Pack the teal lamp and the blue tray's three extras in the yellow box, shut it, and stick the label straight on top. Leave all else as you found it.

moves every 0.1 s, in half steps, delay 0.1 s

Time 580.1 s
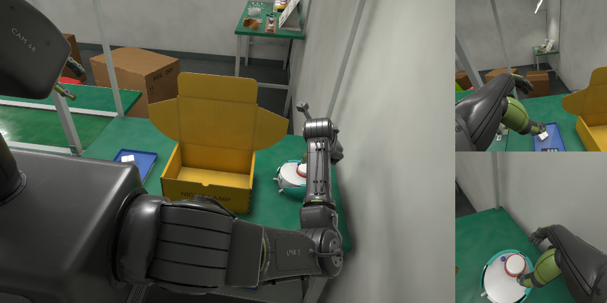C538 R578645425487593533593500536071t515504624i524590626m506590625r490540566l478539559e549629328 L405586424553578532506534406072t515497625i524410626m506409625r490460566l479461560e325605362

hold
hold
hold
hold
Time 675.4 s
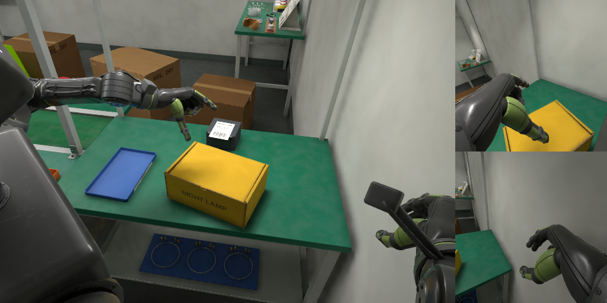C538 R567585313499580561581465547040t515519624i524574626m507574625r490540566l478539560e539620230 L488605412560579493445535424072t515512623i515395624m506456574r490460566l479461559e372592412

hold
hold
hold
hold
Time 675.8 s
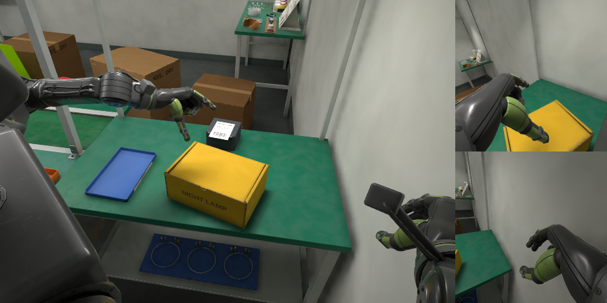C538 R567585313499580561581465547040t515519624i524574626m507574625r490540566l478539560e540620230 L488605412560579493446535424072t515512623i515395624m506456574r490460566l479461559e372592412

hold
hold
hold
hold
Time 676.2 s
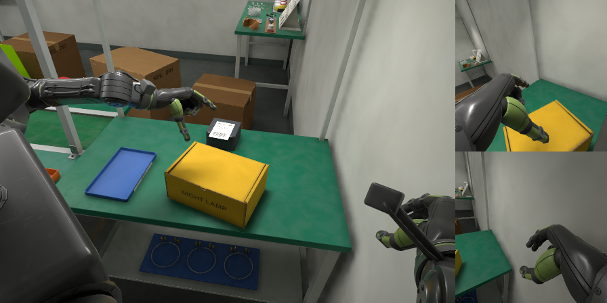C538 R567585313499580561581465547040t515519624i524574626m507574625r490540566l478539560e540620230 L488605412560579493445535424072t515512623i515395624m506456574r490460566l479461559e371592412

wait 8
R483518536500496502500t500505500i500494500m500495500 L497522532508504499500t500488502i500512502
R466538573498490504500 L494544565518508500500t500483502i500518502
R458546590498488504500t500505500i500494500m500495500 L491554577520508500500i500515501
R457544588498490504500t500504500i500494500m500495500 L491552577520508498500t500490500i500511500
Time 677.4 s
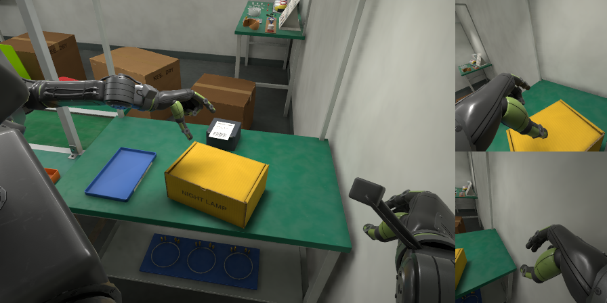C538 R564590320495580560580467551032t515523624i524570626m507570625r490540566l478539560e540621234 L487610419560580497443540428056t515502625i515406626m506456574r490460566l479461559e369592411

R457544586499490506500t500504500i500494500m500495500 L493550577522508498500t500491500i500511500
R457544584499490506500t500504500i500494500m500495500 L490548575524508498500t500489500i500511500
R459544584497490506500t500504500i500494500m500495500 L490548575524508498500t500490500i500511500
R459544584496490504500t500504500i500494500m500495500 L490548575524508498500t500491500i500512500
